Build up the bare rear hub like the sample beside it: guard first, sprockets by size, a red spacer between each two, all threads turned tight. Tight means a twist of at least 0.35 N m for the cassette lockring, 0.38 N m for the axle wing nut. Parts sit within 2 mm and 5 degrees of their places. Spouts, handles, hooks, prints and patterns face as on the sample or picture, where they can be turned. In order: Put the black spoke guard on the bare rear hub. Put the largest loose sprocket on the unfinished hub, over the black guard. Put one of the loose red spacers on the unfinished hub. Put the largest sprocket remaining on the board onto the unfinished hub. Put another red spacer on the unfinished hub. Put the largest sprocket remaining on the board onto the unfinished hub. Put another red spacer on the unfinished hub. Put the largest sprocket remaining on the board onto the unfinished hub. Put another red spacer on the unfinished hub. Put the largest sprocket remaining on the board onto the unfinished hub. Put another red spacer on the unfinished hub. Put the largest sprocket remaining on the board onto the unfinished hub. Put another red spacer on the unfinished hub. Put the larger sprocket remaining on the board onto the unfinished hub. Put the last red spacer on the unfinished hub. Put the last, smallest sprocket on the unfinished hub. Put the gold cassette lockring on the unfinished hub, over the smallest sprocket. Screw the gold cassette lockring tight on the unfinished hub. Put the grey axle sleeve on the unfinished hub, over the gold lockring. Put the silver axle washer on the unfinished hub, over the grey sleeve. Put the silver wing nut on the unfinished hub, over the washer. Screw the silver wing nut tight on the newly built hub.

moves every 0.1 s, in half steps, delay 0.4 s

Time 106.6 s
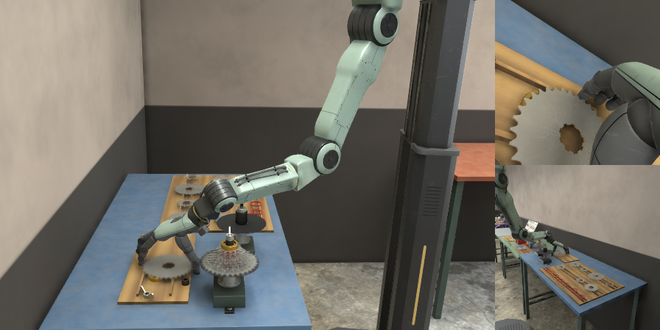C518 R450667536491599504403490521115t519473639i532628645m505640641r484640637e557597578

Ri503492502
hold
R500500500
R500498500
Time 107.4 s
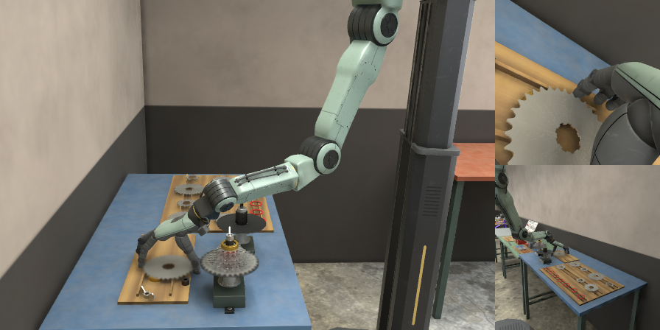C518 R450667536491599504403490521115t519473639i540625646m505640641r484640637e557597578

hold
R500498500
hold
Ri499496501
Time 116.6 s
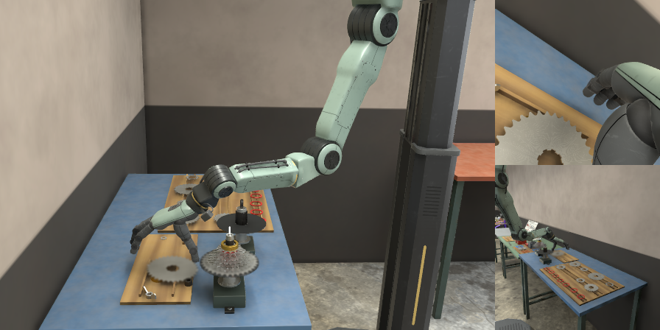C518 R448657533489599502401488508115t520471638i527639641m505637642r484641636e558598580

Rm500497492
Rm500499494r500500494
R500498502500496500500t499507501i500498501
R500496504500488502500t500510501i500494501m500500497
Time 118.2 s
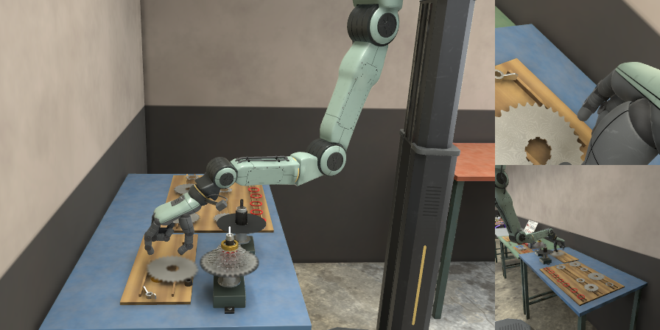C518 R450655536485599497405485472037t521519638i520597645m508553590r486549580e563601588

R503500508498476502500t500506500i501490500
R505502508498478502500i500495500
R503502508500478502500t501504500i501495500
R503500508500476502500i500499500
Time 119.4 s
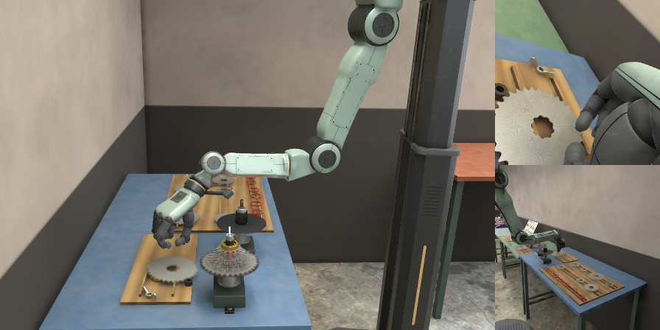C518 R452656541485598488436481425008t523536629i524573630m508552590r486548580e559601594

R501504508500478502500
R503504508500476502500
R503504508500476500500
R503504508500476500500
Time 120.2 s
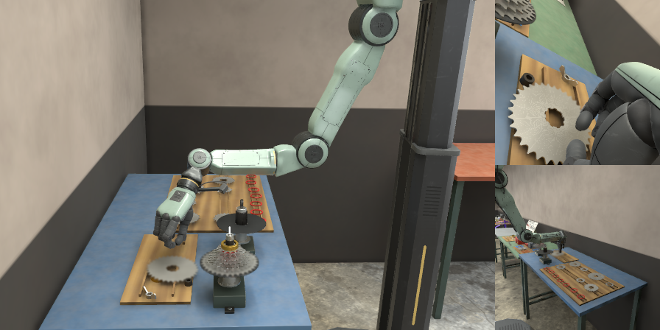C518 R453657544488598483467480408005t522539629i524574630m508553590r486548580e549597596

R503516506500490500500
hold
hold
hold
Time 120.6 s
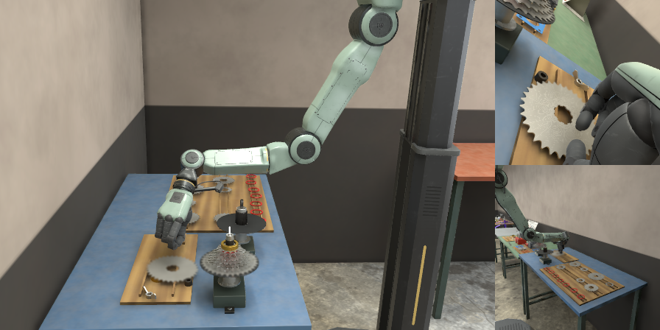C518 R454659545489598481480479404005t522539629i524574630m508553590r486548580e545595596

hold
Ri502493502
Ri502497503
Ri502508505
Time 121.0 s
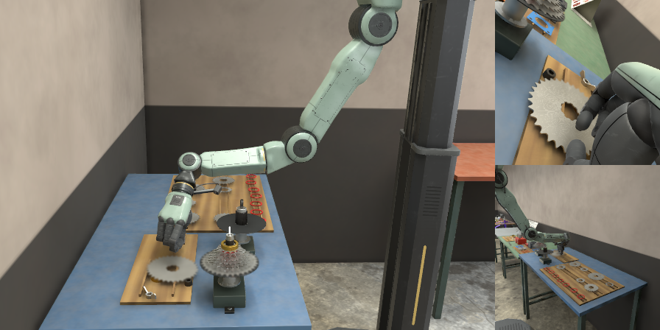C518 R454661546490598481484479403005t522539629i524574630m508553590r486548580e543594597

Ri501509505
Ri501507505
Ri500503504
Ri500503503
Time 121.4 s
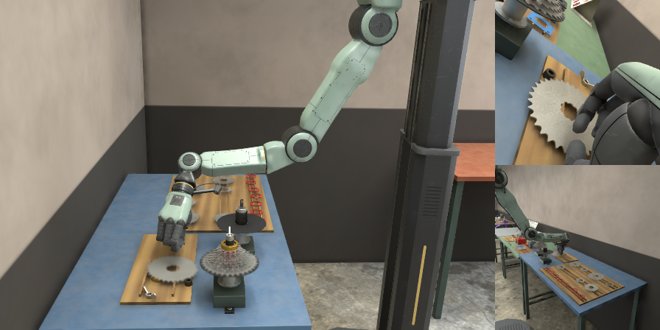C518 R454661546490598481484479403003t522539629i526570633m508553590r486548580e544594597

Ri500504503
Ri500504503
Ri500504503
Ri500504503
Ri500504503
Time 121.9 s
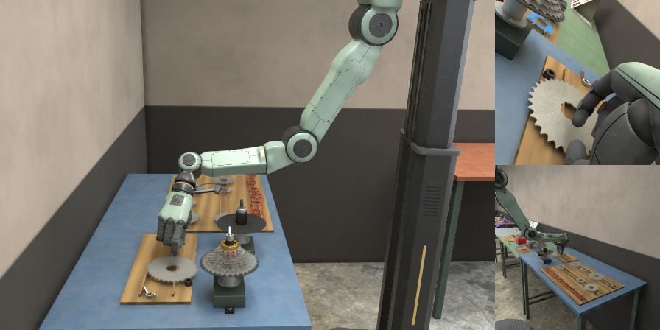C518 R454661546490598481484479403009t522539629i527581640m508553590r486548580e544594597

Ri500504503
R500502500i500504502
R502504500i500505502
R502504498i500505502
R500504498i500505502
R500504500i500505502
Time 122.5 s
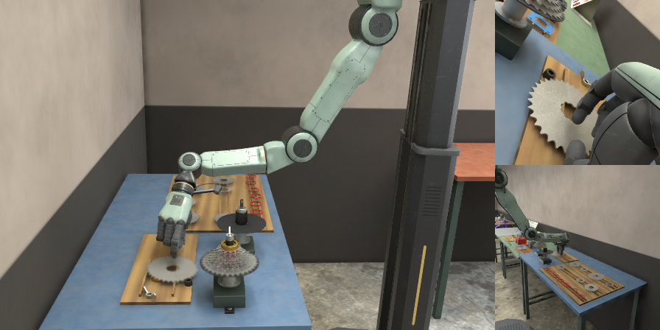C518 R454661546490598481484479403013t522539629i527589646m508553590r486548580e544594597

R500504500i500505502
R502504500i500505501
R500504498i500505501
Ri500505501
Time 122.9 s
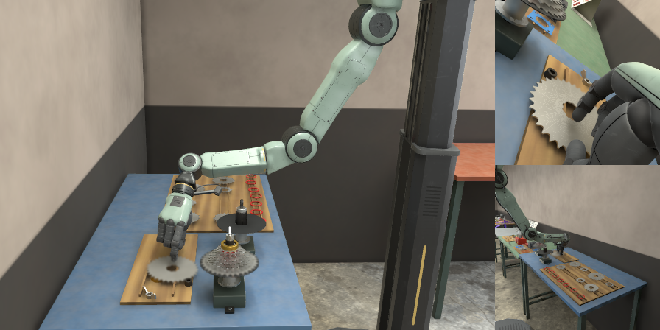C518 R454662546490598481484479404016t522539629i527595648m508553590r486548580e543594596

R500500500i500505501
Ri500505501
Ri500505500
Ri500506500
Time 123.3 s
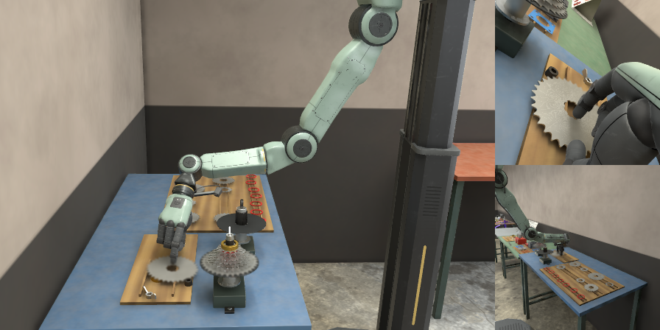C518 R454663546490598481484479403019t522539629i527602650m508553590r486548580e543594596

R500502500i500506500
R498504500i500505500
R498504502498500502500i500505500
R498504502i500506499
R500504502498498500500i500506499
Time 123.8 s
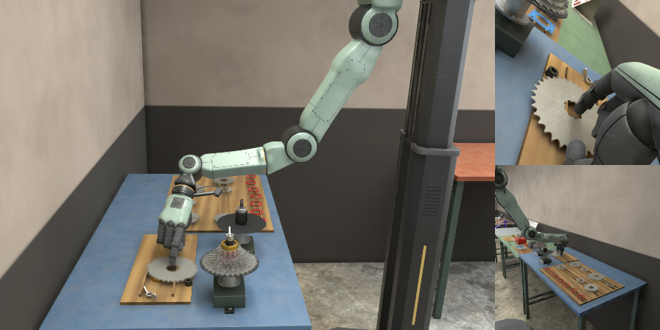C518 R454663546490598481484479403024t522539629i527612651m508553590r486548580e543594596

R500504500
R498504500
R498504500
hold
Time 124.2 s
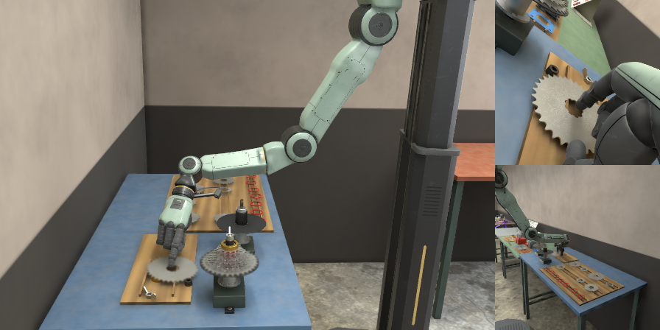C518 R454664546489597480484478404027t522539629i527618651m508553590r486548580e543594597

hold
hold
R500504500
R500510500
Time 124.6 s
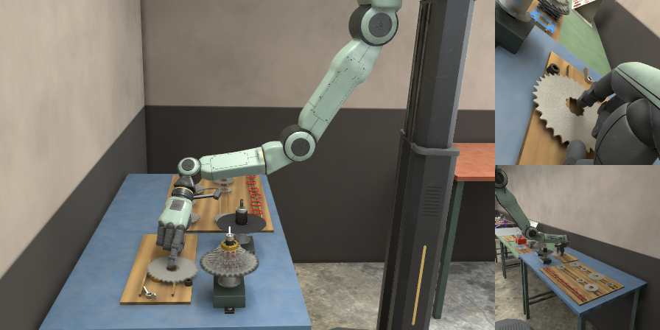C518 R454665546489597479485478404029t522539629i527622650m508553590r486548580e542593597

R498510500
R494506501
R492504501
R490502499i500502499
R490500499i501507498
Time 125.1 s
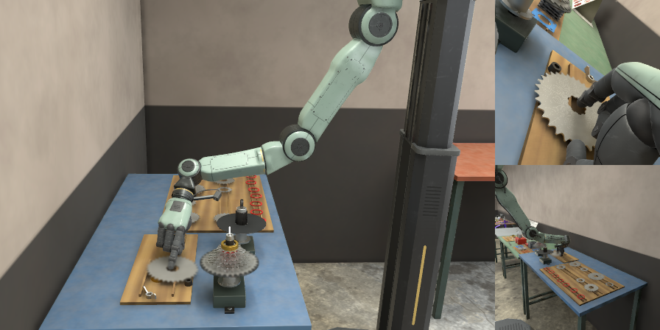C518 R454666546489597479485478404029t522539629i527622650m508553590r486548580e542593597

R490498499
R494500501
Ri501506498
Ri500502499
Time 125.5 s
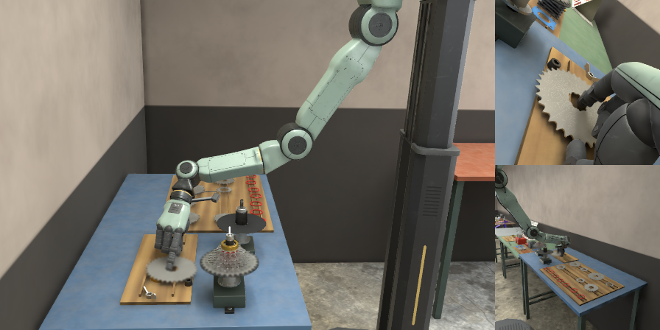C518 R452667546489597479485478404029t522539629i527622650m508553590r486548580e539591596

Ri499498501
Ri499494502
R502500498498500498500
R504500498i500496501
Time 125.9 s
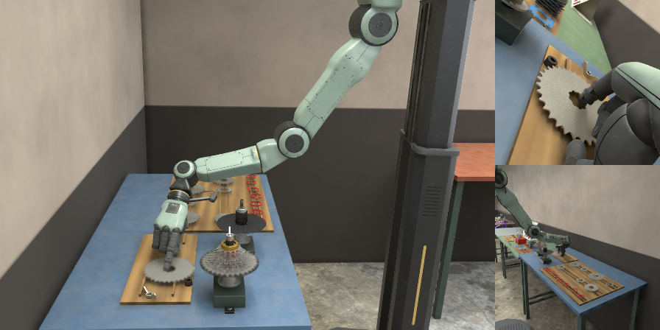C518 R451667546489597479485478404032t522539629i528628648m508553590r486548580e537590596

R506500497500500496500
R506500497500500496500
R504500498498502496500i500501500
R504502498498502496500
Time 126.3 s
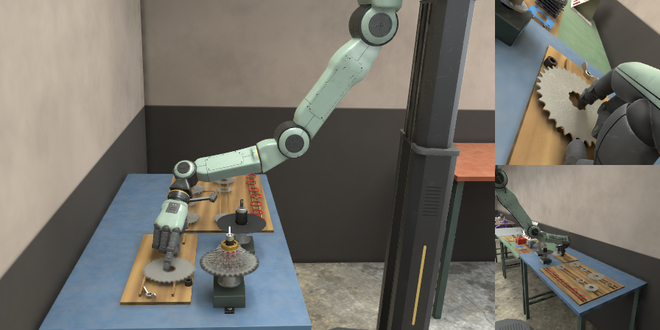C518 R451667546490597478485477404030t522539629i527624649m508553590r486548580e537590596

hold
hold
R500498500
hold
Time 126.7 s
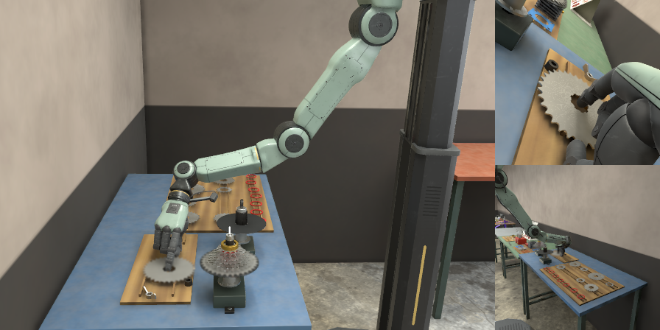C518 R452667545492597477484477404029t522539629i527622650m508553590r486548580e537590596

Ri500504498
Ri500496501
Ri501482504
Ri503482504
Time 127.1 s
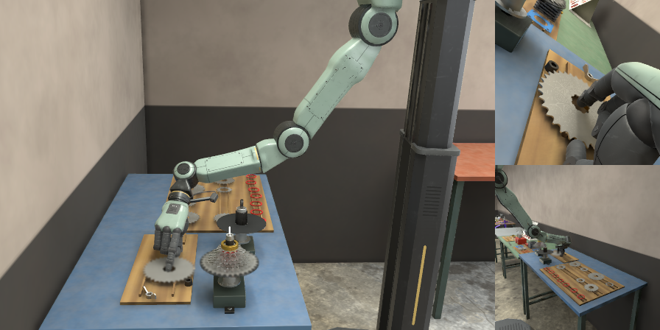C518 R453667545493597477483476404030t522539629i527623650m508553590r486548580e537590596

Ri502482503
Ri501482501
Ri500482500
Ri500482500
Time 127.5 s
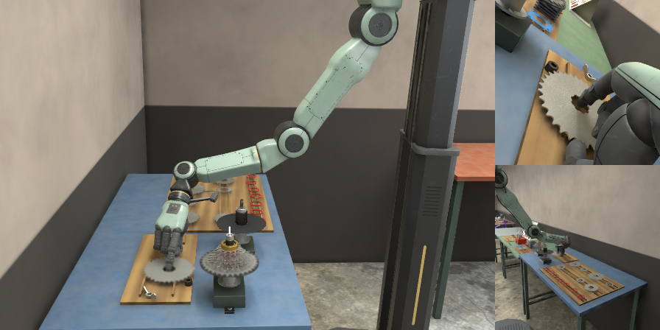C518 R453667545493597477483476404027t522539629i528618651m508553590r486548580e537590596

Ri499482499
Ri499482499
Ri498483499
Ri498485499
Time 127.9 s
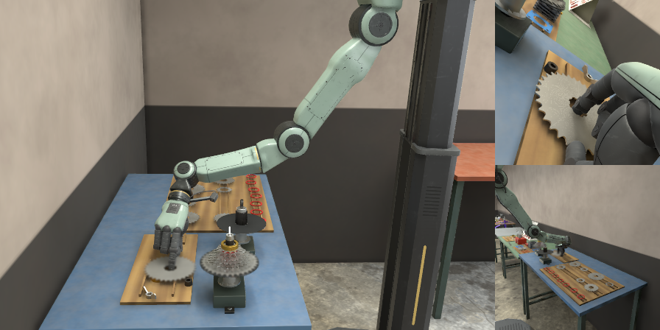C518 R453667545493597477483476404021t522537629i530600654m508553590r486548580e537590596

hold
hold
R500506500
hold
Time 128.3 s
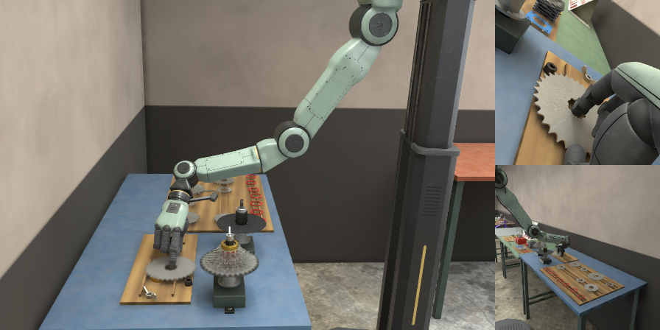C518 R453666544493597477483476404021t521535630i530597654m508553590r486548580e537590596

R502506498
R500506496
R500506496
R500506496
R500506496
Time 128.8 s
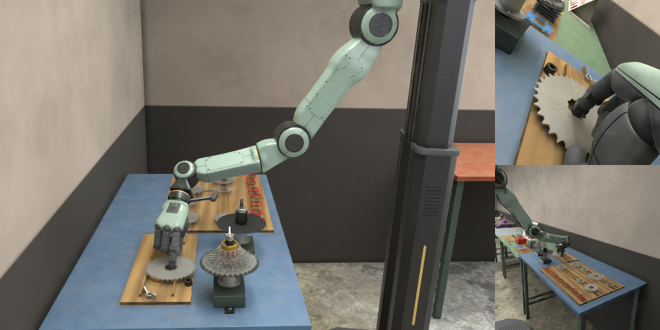C518 R453666544493597477483476404021t521534630i530597654m508553590r486548580e537590596

R499506494
hold
hold
hold
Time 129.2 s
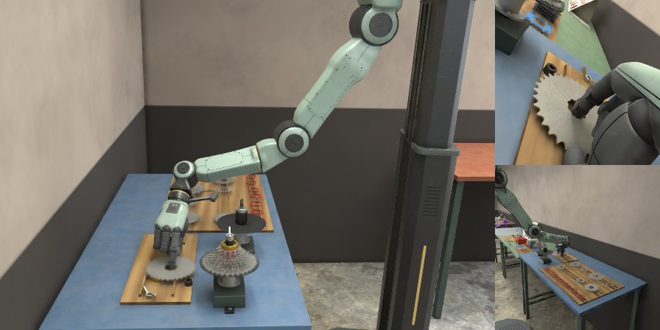C518 R453666544493597477483476404022t521533630i530595654m508553590r486548580e537590596

R502504498
R502500498
R500498498
R500496498
R500492498
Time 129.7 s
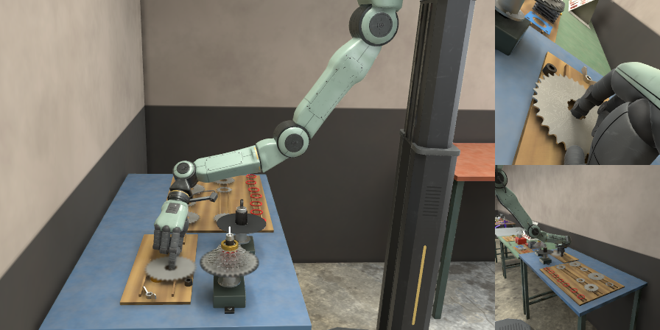C518 R452666544493597477483476404022t521533630i530595654m508553590r486548580e537590596

R500488500500500500500
R500484500
R502484500
R502488500
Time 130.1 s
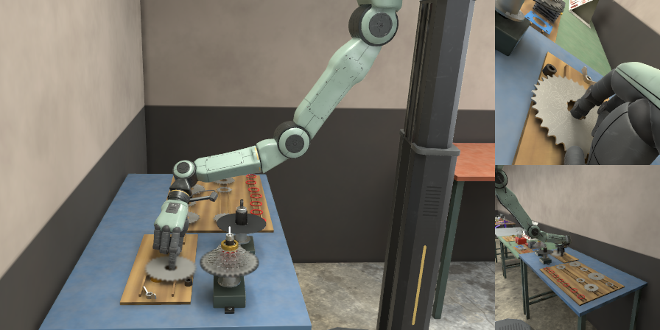C518 R453666543493597477483476404022t521532631i530595654m508553590r486548580e537590596

Ri499487499
Ri499487499
Ri499486499
hold
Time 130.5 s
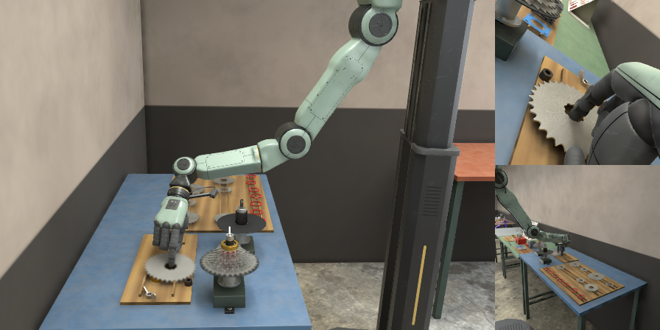C518 R453662543493597477483477404022t521532631i530594654m508553590r486548580e539591596

R500508500
R500514500
R500514500
R500514500i499484499
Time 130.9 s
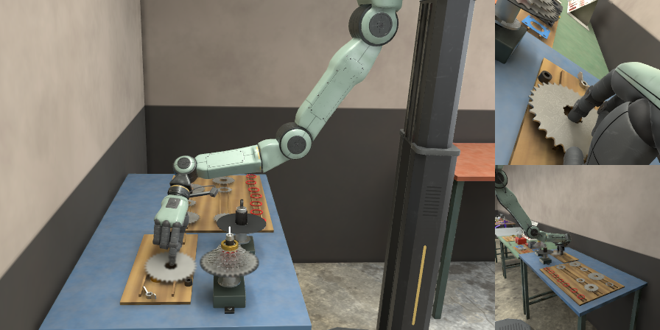C518 R453662543493597477483476404022t521532631i530593654m508553590r486548580e539591596

hold
hold
Ri498483498
hold
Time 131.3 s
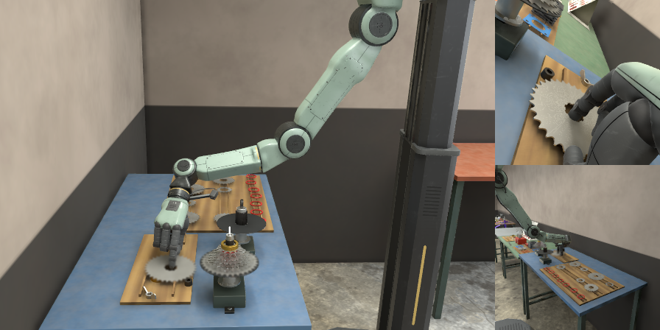C518 R453664543494597477483476404021t521533633i530595654m508553590r486548580e538590596

Rt501509495i493505499r500500499
Ri490517498m500500498r500500498
Rm500500497r500500497
Rt500503498i496508498
R500500500t499489505i498502499m500500498r500500498
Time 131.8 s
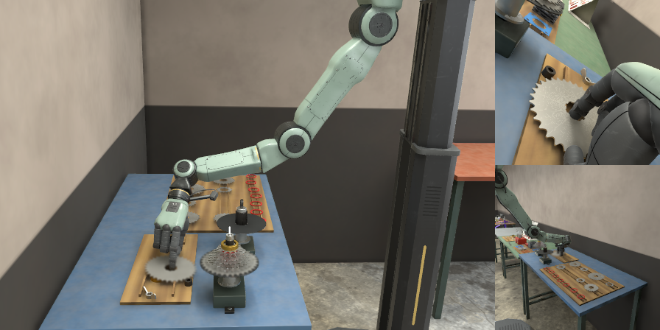C518 R453665543493597477483476404021t521533632i530595654m508553590r486548580e538590596

R500500498504498500500t499483507i499499500m500500498
R500500496508496499500t499486505i499498500r500500499
R500498496508496499500t500494501i500497500r500501499
R500498496508496499500t499492501i500506498m500500504r500500504
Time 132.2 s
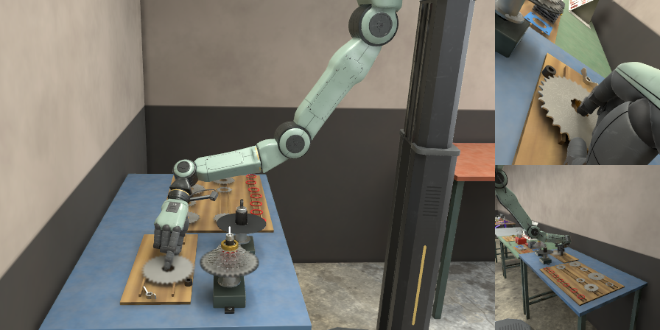C518 R453665543493597477483476404021t522541628i521611652m508553587r486549577e538590596

R500498496508496499500i500504498
R500498496508496497500i500500498
R500498496508496497500i500493499
R502500496508496499500i500491500
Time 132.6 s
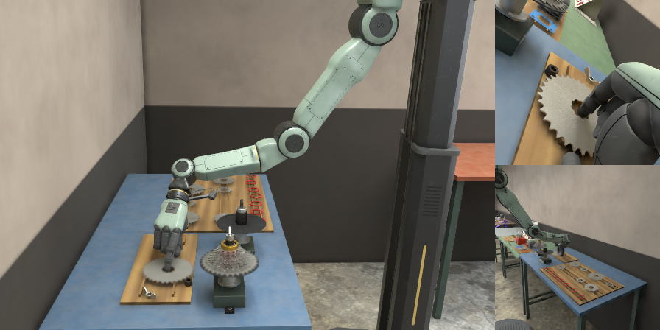C518 R453665543494598481485481403036t521526634i520608652m508553585r486549576e537590595

R502500496508496499500i500490496
R500498496508496499500i500489490
R499496494508496499500t501504499i501490493r500500499
R500498496508496499500t501515497i501483502m500500498r500500497
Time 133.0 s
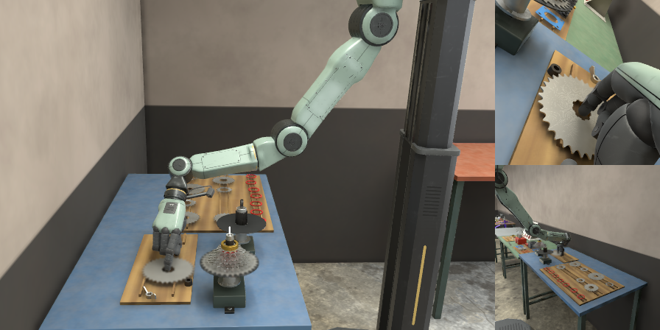C518 R453665542496599487488487402043t520519635i520609650m508553589r486549580e535588593

Rt502524494i503475500m500500496r500500496
Rt502519489r500500496
Rt502510493m500500496r500500497
R500500500t500501501i501496496m500500496r500500497
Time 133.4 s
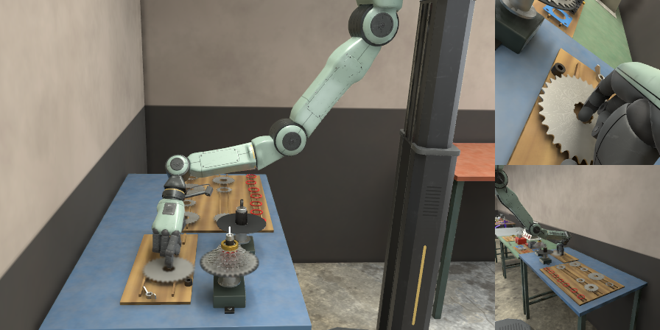C518 R453665541497600494492494401033t521521635i520594642m508553589r486549580e533587591

Rt498479508i498522494m500499504r500500505
Rt497477509i497525494m500499505
Rt497481505i497520497m500500506r500500505
Rt499492502i499506499
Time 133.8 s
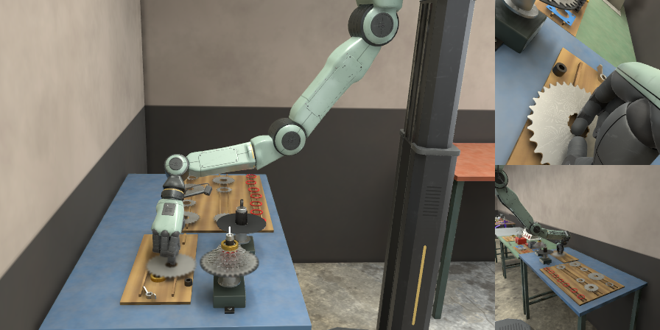C518 R453665541497600495492495400000t523542625i523571642m508553585r486549575e533587590

R500500502
R503500508500504498500t500499500
R503500512500506498500
R503500514500508500500
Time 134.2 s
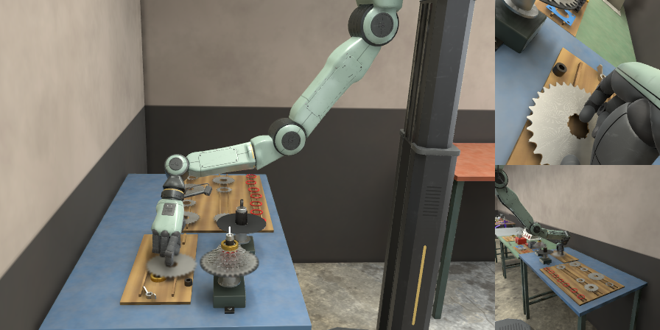C518 R453665541497600495492495400033t520521635i520594636m508552589r486548580e533587590

R501500514500508500500t500499500
R501500514500508500500
R501500512502508500500t501500500
hold
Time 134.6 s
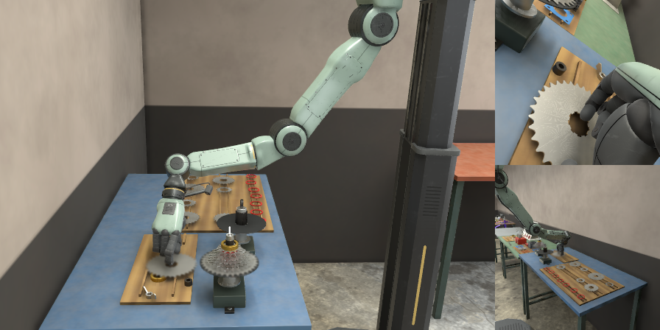C518 R453665543498600495490495401034t520519635i520593636m508552590r486548580e534587591

hold
R500500500
hold
R500502502
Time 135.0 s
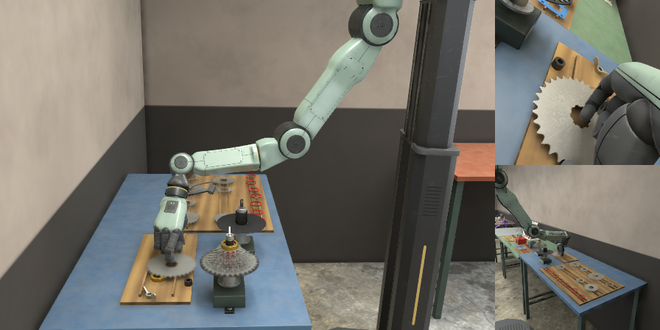C518 R454665546498600496483496401035t520519635i520593636m508552590r486548580e538590593

R500508502
R500514502
R500514502
R500510500
R500504500
